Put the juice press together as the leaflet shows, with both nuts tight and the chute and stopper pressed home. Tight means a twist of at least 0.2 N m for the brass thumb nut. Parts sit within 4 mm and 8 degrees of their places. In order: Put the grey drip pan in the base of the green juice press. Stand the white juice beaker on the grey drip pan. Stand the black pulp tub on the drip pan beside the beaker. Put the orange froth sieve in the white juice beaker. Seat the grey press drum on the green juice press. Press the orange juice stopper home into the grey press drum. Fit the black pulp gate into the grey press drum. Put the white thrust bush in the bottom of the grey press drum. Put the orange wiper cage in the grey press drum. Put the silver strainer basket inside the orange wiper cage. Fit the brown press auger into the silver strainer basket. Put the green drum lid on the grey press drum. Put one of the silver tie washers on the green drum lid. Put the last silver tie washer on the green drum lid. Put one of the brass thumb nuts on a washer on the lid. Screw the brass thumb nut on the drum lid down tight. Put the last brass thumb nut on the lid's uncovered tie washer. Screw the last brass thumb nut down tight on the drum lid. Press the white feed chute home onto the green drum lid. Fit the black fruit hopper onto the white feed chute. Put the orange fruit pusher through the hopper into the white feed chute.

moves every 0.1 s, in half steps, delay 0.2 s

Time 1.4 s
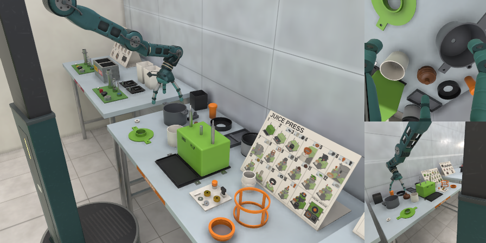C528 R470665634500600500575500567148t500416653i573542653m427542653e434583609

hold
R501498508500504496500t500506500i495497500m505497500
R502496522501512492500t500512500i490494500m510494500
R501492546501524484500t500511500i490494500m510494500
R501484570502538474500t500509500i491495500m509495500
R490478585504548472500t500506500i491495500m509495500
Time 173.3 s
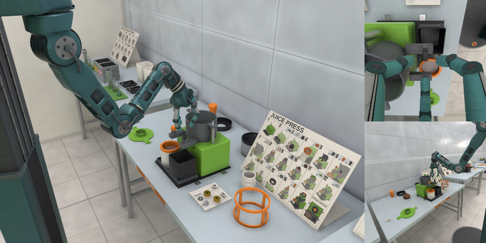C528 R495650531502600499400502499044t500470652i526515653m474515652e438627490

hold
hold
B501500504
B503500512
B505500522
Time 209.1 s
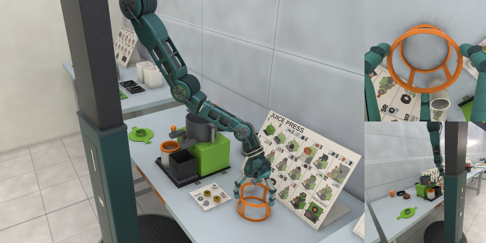C528 R561695476500600500433500575124t500428654i560535653m440535653e498607517

R500464500
R500444500
R500426502
R500414504
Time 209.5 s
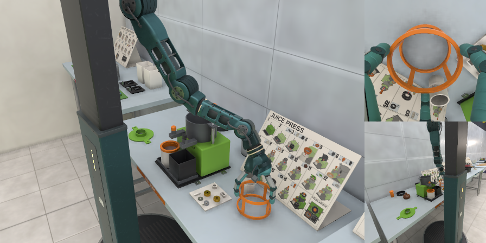C528 R561689476500600500433500575124t500428654i560535653m440535653e494609519

R498412516
R499418532500496502500
R497424558500494502500m511494502
R494426582502492500500
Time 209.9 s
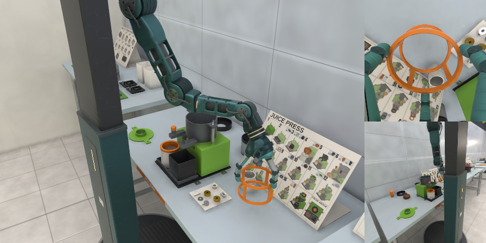C528 R561671478501600500433501574124t500428654i560535653m440535653e490612523

R490428596502490500500
R486428600500490502500m512494501
R482428598500490502500m512494501
R482426596502488502500m512494501
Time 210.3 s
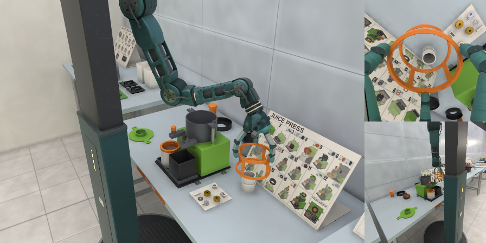C528 R559655496501600500428501570124t500428654i560535653m440535653e486615530

R480424594502488502500m512494501
R478424593502488502500m511494501
R478428595502488502500
R476434599502488502500
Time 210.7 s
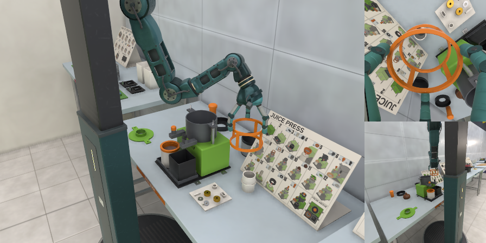C528 R555638517501600500423501563124t500428654i560535653m440535653e485615536

R474450605500486502500m512494501
R473468611500484502500m512494501
R471482611502482502500m512494501
R470492605502484500500m511495501
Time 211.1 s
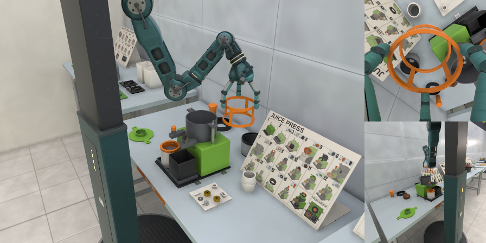C528 R549626539501600500417501555124t500428654i560535653m440535653e487615544

R476496581500488500500m512495501
R483498550500492502500m512495501
R495498524502496502500m512495501
Ri488494502m512495501
